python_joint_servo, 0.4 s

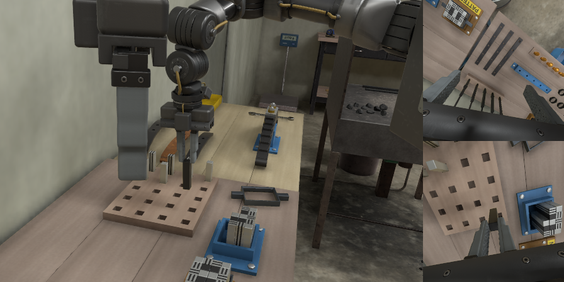R joints 101 45 -116 102 -72 7 79, 501 -343 164, -5 2 -100, -92 38 6, 16. L joints 127 5 -129 67 -74 47 146, 614 155 406, 0 0 -100, 0 100 0, 110. Torso joints 813. Base. Camera 608 494 537, -17 -91 -36, -98 16 8
right.servo_j([1.769, 0.777, -2.018, 1.784, -1.255, 0.130, 1.376])
right.gripper.move(0.016)
left.servo_j([2.215, 0.090, -2.250, 1.175, -1.285, 0.818, 2.548])
left.gripper.move(0.110)
torso.move(0.813)
base.move(0.000, 0.000, 0.000)

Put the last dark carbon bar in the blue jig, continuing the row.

right.servo_j([1.771, 0.731, -1.966, 2.042, -1.263, 0.116, 1.675])
right.gripper.move(0.012)
left.servo_j([2.219, 0.087, -2.254, 1.168, -1.287, 0.826, 2.542])
torso.move(0.810)
